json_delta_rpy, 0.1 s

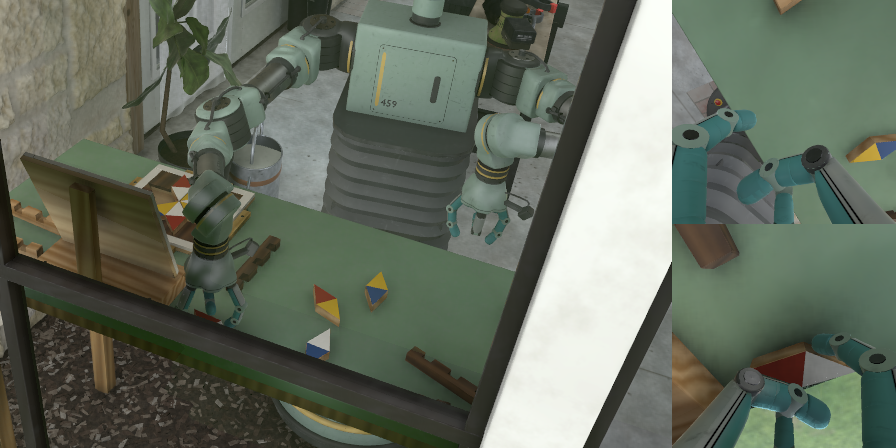R 643 -272 24, 0 0 -100, 92 39 0, 53, tips 0 28 102, 33 19 146, -32 19 147. L 369 179 108, 0 0 -100, 100 -2 0, 54, tips 0 -29 103, 33 -19 146, -33 -19 146. Base. Camera 1629 25 989, -81 -8 -58, -18 98 12

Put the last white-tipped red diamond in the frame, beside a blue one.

{}
